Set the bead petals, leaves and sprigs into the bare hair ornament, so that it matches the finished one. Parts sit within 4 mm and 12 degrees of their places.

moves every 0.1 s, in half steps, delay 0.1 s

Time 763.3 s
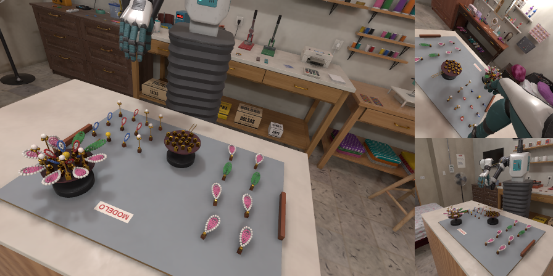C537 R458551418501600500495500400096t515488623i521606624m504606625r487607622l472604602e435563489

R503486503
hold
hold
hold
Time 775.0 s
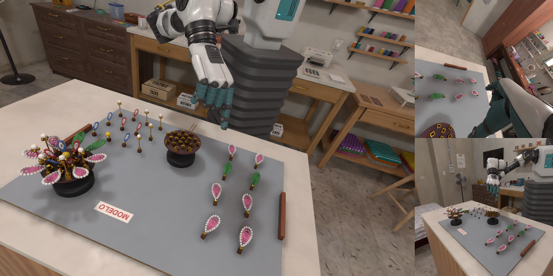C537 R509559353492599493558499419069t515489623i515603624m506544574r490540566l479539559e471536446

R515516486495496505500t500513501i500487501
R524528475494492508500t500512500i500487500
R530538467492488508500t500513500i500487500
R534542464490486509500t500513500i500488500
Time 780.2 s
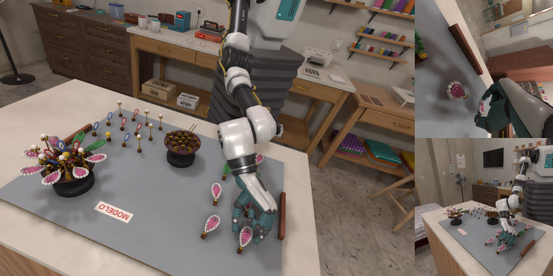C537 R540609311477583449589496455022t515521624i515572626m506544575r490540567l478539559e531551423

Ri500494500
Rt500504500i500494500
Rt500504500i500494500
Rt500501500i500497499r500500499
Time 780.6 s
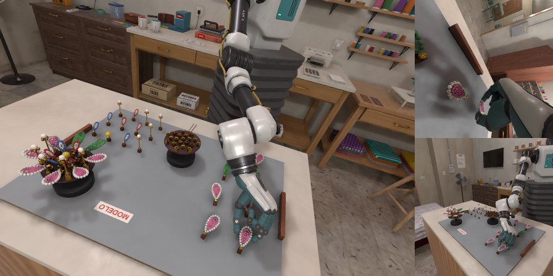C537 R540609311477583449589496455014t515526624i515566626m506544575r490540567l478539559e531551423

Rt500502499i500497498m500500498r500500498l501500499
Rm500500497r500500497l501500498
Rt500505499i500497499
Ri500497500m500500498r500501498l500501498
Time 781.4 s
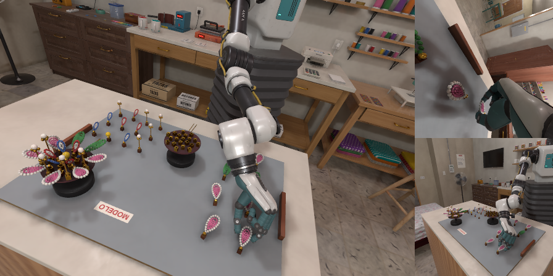C537 R540609311477583449589496455013t515527624i515566626m506544571r490541563l479540557e531551423

R505492496509506504500
R502494501
R502492506
R499486504
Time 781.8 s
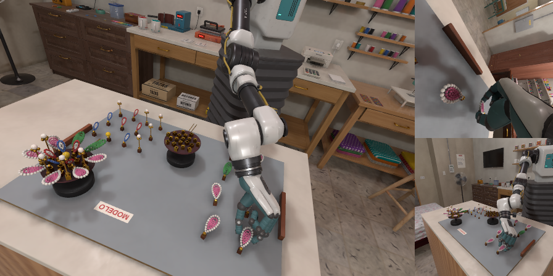C537 R540609311474585454588501452012t515527624i515565625m506544571r490541563l479540556e533548420

R501480504
R501474504
R498466509500502500500
R495460518500508500500
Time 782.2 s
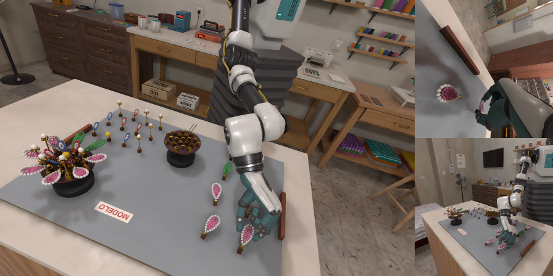C537 R540605311474585454588501452012t515527624i515565625m506544571r490541563l479540556e532550422

R489452536500516500500
R482446557500524500500
R474442571500532500500
R472438578500536500500
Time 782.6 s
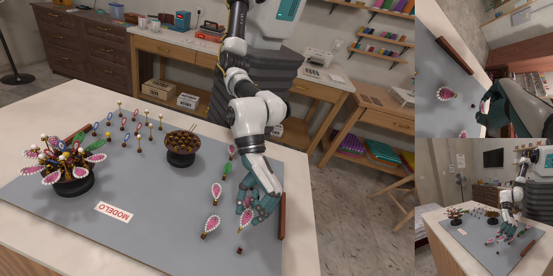C537 R537596319468585458580501441012t515527624i515565625m506544571r490541563l479540556e528560433

R470438579500538500500
R470438581502540499500
R470448581502540499500
R470460581502540499500
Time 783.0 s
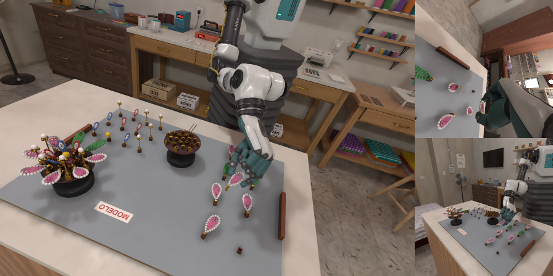C537 R530583336459585468562500421012t515527624i515565625m506544571r490541563l479540556e524567444

R468476581502538501500
R468488581502538501500
R470496581500538500500
R470502579500538500500
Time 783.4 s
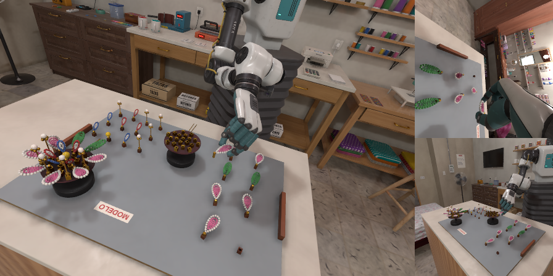C537 R524580351453586479541501409012t515527624i515565625m506544571r490541563l479540556e522571452

R470510579502538501500
R473520574502536501500
R477526560502530499500
R484526546502522499500
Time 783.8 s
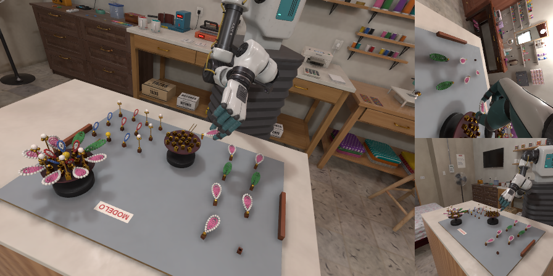C537 R517583369449586494513500401012t515527624i515565625m506544571r490541563l479540556e521575465

R490516525501514502500
R497508511501506502500
hold
R502500501
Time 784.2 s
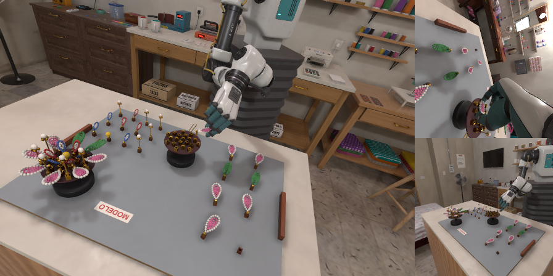C537 R515586374449586498504501400012t515527624i515565625m506544571r490541563l479540556e521576468

hold
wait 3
R504498499
R503498497
hold
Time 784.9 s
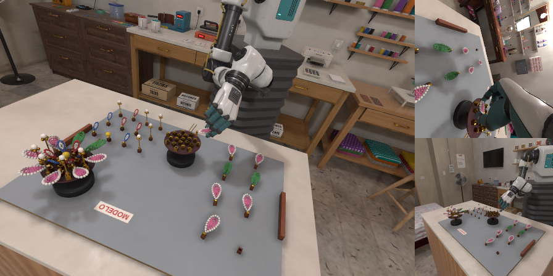C537 R515586374449586499504501400012t515527624i515565625m506544571r490541563l479540556e521576469

hold
R502498501
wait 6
R502498501498500501500
R501500502496498501500
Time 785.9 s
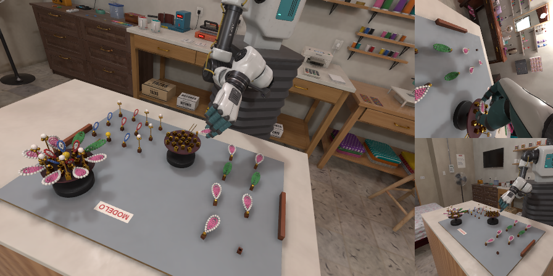C537 R515587374449586498504501400012t515527624i515565625m506544571r490541563l479540556e522576469

R501502502496498501500
R500504500497498503500
R502506501
R502506501498500501500
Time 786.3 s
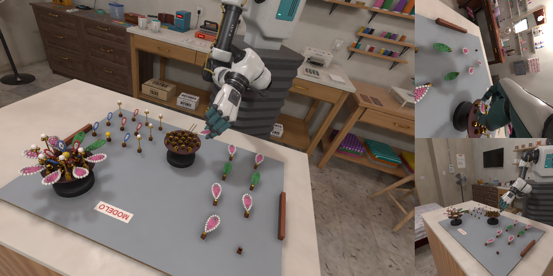C537 R515588374448585496506499400012t515527624i515565625m506544571r490541563l479540556e521576470

R501504502
R501504502498500501500
R502502499
R503500497
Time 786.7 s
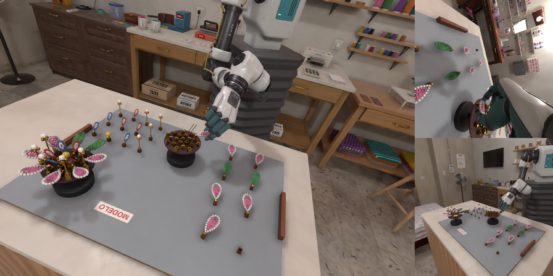C537 R515589374448585495506498400012t515527624i515565625m506544571r490541563l479540556e521577472

R502498499
R501498504
R501498502
R501498498
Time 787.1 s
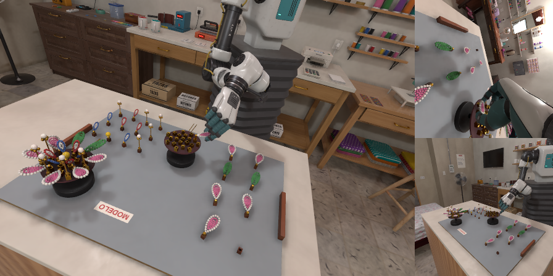C537 R514590374448585495506497400012t515527624i515565625m506544571r490541563l479540556e521577472

R502500499
hold
hold
R502498501
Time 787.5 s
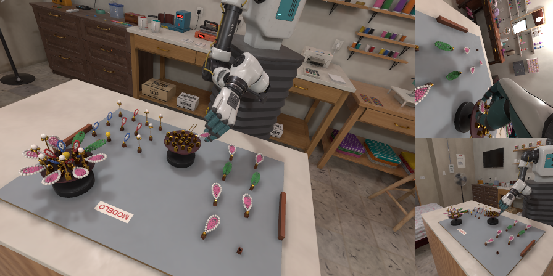C537 R514590374448585495506497400012t515527624i515565625m506544571r490541563l479540556e521577472

hold
hold
R501500502
R501502502
hold
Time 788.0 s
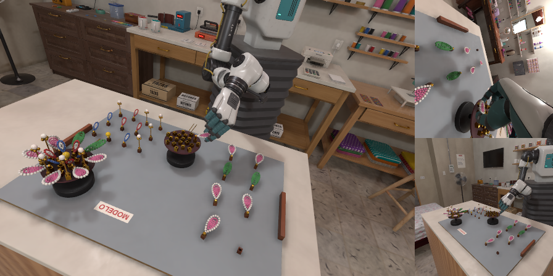C537 R514590374448585495506497400012t515527624i515565625m506544571r490541563l479540556e521577472

R502502499
R502502499
R502502501
hold
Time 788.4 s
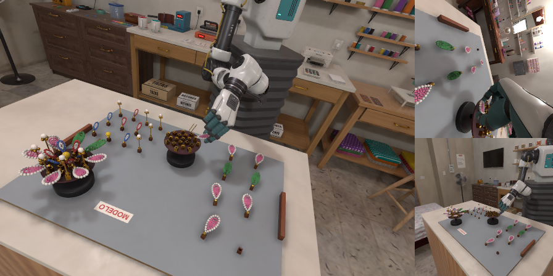C537 R514591374448585495505497400012t515527624i515565625m506544571r490541563l479540556e521577472

hold
hold
Rt499501500i500498500
Rt500501500i500499500
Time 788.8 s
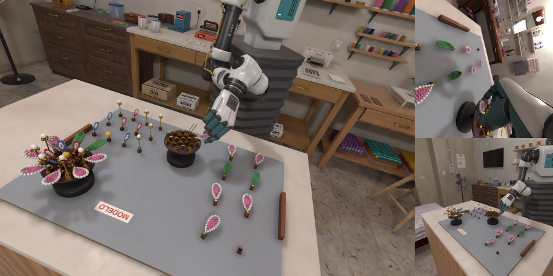C537 R514591374448585495506497400013t515527624i515565626m506544571r490541563l479540556e521577472

Rt500498500i500502500
Rt500496500i500504500
Ri500504500
Ri500504500
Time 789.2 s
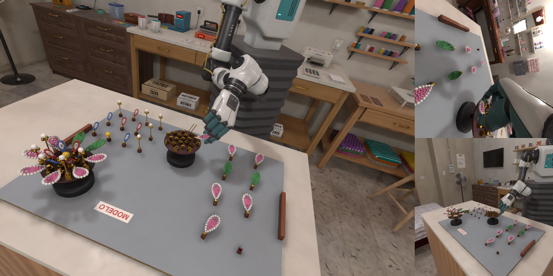C537 R514591374448585495506497400016t514524624i515568626m506544571r490541563l479540556e521577472

Rm500500502r500500502l500500501
Rt501500500l500500502
Rm500500502
R502494501m500500502r500500502
R502484499l500499501
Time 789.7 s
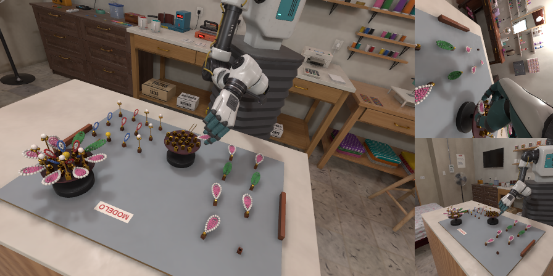C537 R514591374448585495506497400019t515523624i515571626m506544573r490541565l478540558e521577472

R503472495500498500500r500499501
R503464482500492500500t500498500i500501500
R506458463499482498500
R509464444501474496500
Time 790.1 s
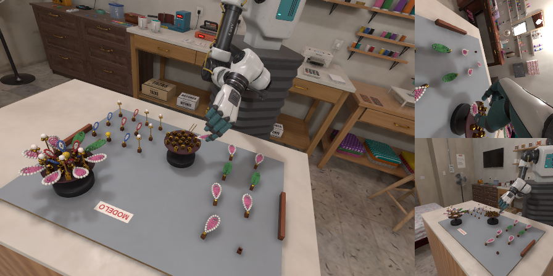C537 R515585370448585492512497401021t515522624i515572626m506544574r490540566l478539559e519576467

R509476427500468494500
R511490418500464494500
R510496416500462494500
R511504418500462494500
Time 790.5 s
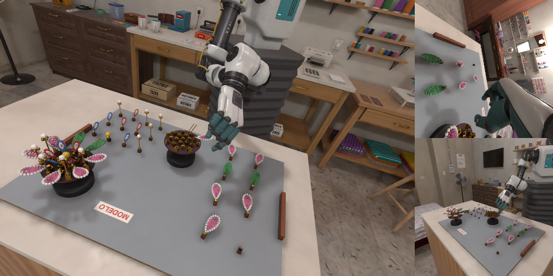C537 R517583353455587481536497407022t515521624i515572626m506544574r490540566l478539559e513571455

R511516418500462494500
R512534416502462493500
R510552416502462493500
R511560418501462496500
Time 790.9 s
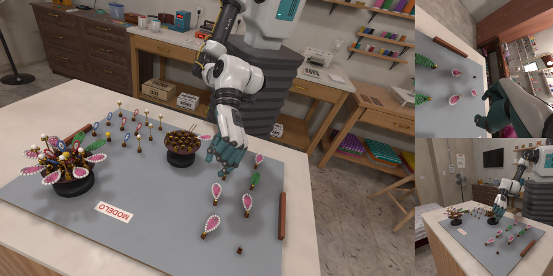C537 R519589335466590472559497419022t515521624i515572626m506544574r490540566l478539559e512564443

R510562423501464496500
R510556431501468496500
R507548444501474496500
R506536461501480498500
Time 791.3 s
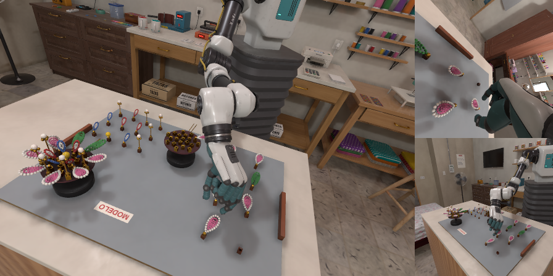C537 R521602320475591467576496435022t515521624i515572626m506544574r490540566l478539559e517556429

R505522482
R503508497499496498500
hold
hold
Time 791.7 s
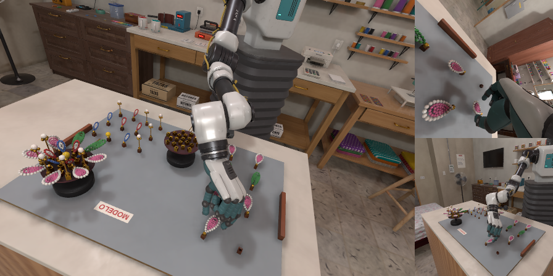C537 R521605317478591466579496439022t515521624i515572626m506544574r490540566l478539559e518552425

hold
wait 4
R501494504
hold
hold
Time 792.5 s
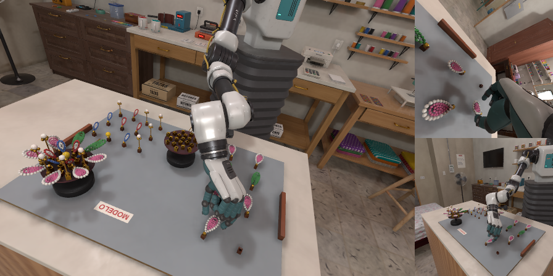C537 R521605317478591466579496439022t515521624i515572626m506544574r490540566l478539559e518552425

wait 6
R503498503
R503500503
R501504504
R501504504498500501500
R501508504
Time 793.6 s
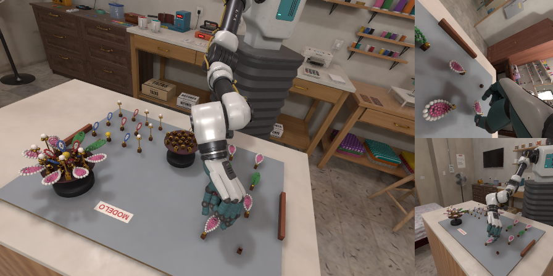C537 R521606317478591466579496439022t515521624i515572626m506544574r490540566l478539559e519552425

R501508504
R501506504
R503502503
R503502503
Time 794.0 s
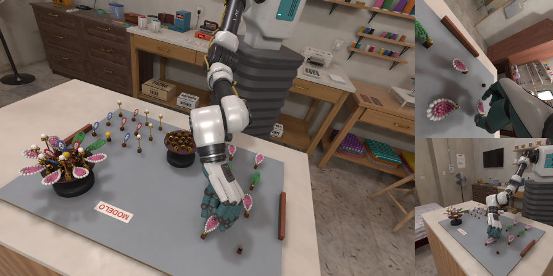C537 R521608317478591465579495439022t515521624i515572626m506544574r490540566l478539559e519552425

hold
hold
hold
Rt500505500i500494500
hold
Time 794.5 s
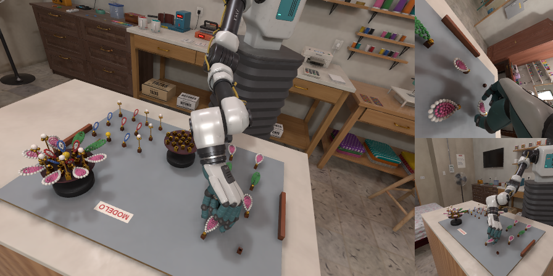C537 R521609317478591465579495439021t515522624i515571626m506544574r490540566l478539559e519552425

Rt500505500i500494500
Rt500504500i500493500
Rt500501500i500497499
Rt500502500i500496499m500500498r500501499l501500499
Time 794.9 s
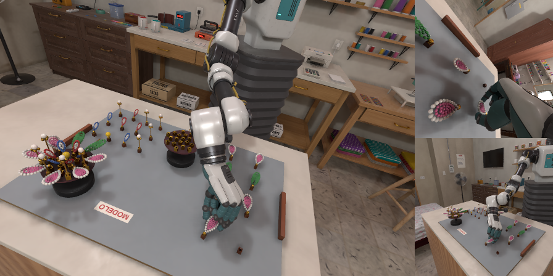C537 R521609317478591465579495439014t515526625i515566626m506544574r490540566l478539559e519552425

Rt500502499m500500497r500501498
Rt500505499i500496499r500500497l501501498
Rm500500498r500500498
hold
hold
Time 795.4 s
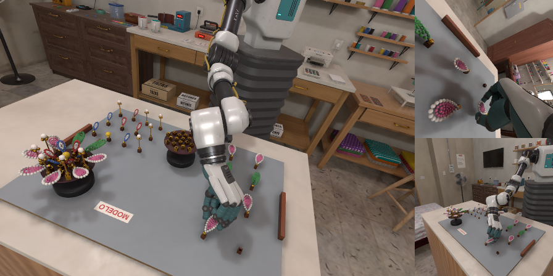C537 R521609317478591465579495439013t515526624i515565625m506544571r490540563l479540557e519552425

R502494499506500500500
R501492498513502503500
R503490497511502501500
R502494501
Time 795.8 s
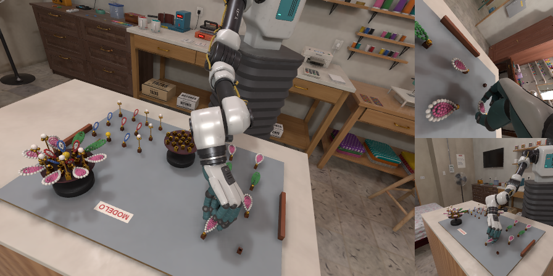C537 R521608316477593471578500438013t515526624i515565625m506544571r490541563l479540557e522548421

R501492504
R501486504
R501478504
R501472504
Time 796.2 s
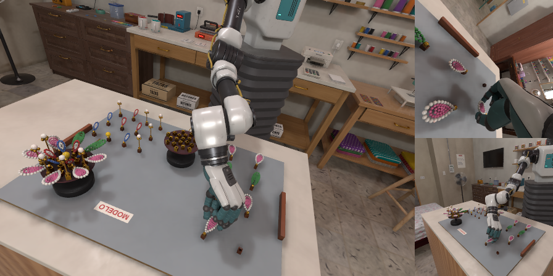C537 R521607316477593471578500438013t515526624i515565625m506544571r490541563l479540557e521548422

R500464506500504500500
R499458511500510500500
R498450521500518500500
R495444528500526500500
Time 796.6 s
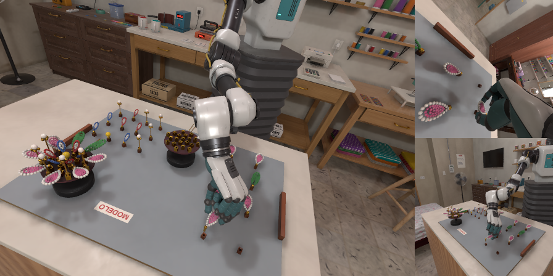C537 R521600317476593473575500434013t515527624i515565625m506544571r490541563l479540557e519552425

R495440535502534499500
R494438537502536499500
R494438537500538500500
R494440537500540500500
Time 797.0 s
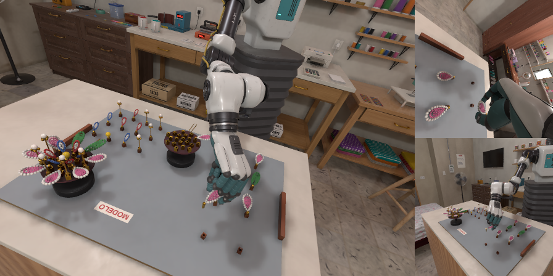C537 R519588325471593479558500418013t515527624i515565625m506544571r490541563l479540557e517558432

R494452537502540499500
R494464537502538499500
R494480537500538500500
R494490537501538502500
